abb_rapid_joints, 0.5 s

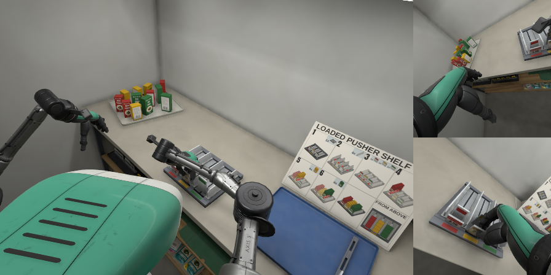R joints 105 4 -92 79 55 -96 101, 582 65 77, 6 1 -100, 89 -46 5, 1, tips 15 38 124, 24 53 125, 7 53 125, -10 42 56, -22 42 51. L joints 57 74 -9 113 75 -97 24, 481 377 228, 0 0 -100, -100 0 0, 96, tips 15 12 123, 21 -106 124, 4 -106 125, -12 -107 122, -28 -104 102. Torso joints 188. Base. Camera -56 -194 772, 77 22 -60, 32 -95 6
T_ROB_R: MoveAbsJ [104.9,4.0,-91.7,79.2,54.7,-95.7,101.5], vmax, fine, tool0;
T_ROB_R: g_MoveTo 0.5;
T_ROB_R: Set_thumb [15.1,37.8,124.1];
T_ROB_R: Set_index [23.6,53.3,125.3];
T_ROB_R: Set_middle [6.5,53.3,125.0];
T_ROB_R: Set_ring [-9.9,42.5,56.2];
T_ROB_R: Set_little [-22.0,42.1,50.7];
T_ROB_L: MoveAbsJ [57.3,73.7,-8.6,112.6,75.4,-96.8,24.3], vmax, fine, tool0;
T_ROB_L: g_MoveTo 96.0;
T_ROB_L: Set_thumb [15.1,12.0,123.1];
T_ROB_L: Set_index [21.1,-105.7,124.2];
T_ROB_L: Set_middle [4.0,-106.2,125.3];
T_ROB_L: Set_ring [-12.5,-106.9,121.5];
T_ROB_L: Set_little [-28.1,-104.4,102.2];
Set_torso [187.9];
Set_base [0.0,0.0,0.0];

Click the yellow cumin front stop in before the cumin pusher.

T_ROB_R: MoveAbsJ [106.3,-2.0,-91.9,73.8,57.2,-101.2,97.6], vmax, fine, tool0;
T_ROB_R: g_MoveTo 0.0;
T_ROB_R: Set_thumb [16.5,48.7,120.7];
T_ROB_R: Set_index [22.8,47.2,122.7];
T_ROB_R: Set_middle [5.6,48.5,122.5];
T_ROB_R: Set_ring [-10.0,41.8,56.4];
T_ROB_R: Set_little [-21.4,41.3,51.3];
T_ROB_L: MoveAbsJ [57.4,73.6,-8.8,112.6,75.3,-96.9,24.3], vmax, fine, tool0;
Set_base [0.0,-0.1,0.0];
